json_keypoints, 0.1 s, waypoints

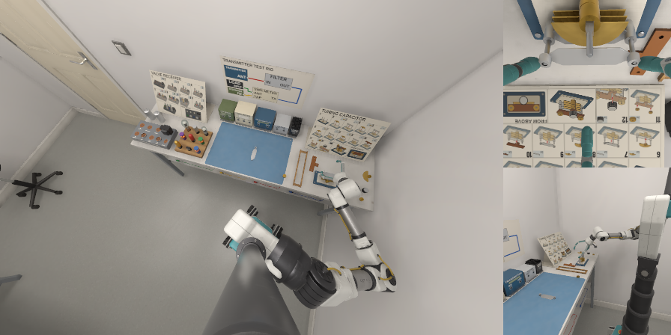R 634 -159 100, 61 23 -76, 5 94 32, 118, tips 0 -67 199, 60 37 199, -50 29 200. Base. Camera 23 25 1104, 28 23 -93, 61 -79 0
{"arm": {"points": [560.7, -185.8, 191.1, 629.9, -223.6, 77.5, 637.4, -93.7, 122.1], "thumb": [0.0, -66.6, 199.1], "index": [60.4, 36.9, 199.5], "middle": [-50.5, 29.1, 199.9]}, "base": [0.0, 0.0, 0.000]}

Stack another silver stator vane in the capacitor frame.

{"arm": {"points": [560.2, -185.7, 168.3, 630.7, -216.6, 57.4, 637.1, -99.8, 98.0], "thumb": [0.0, -61.6, 200.2], "index": [54.0, 29.1, 200.4]}, "base": [0.0, -0.5, 0.001]}
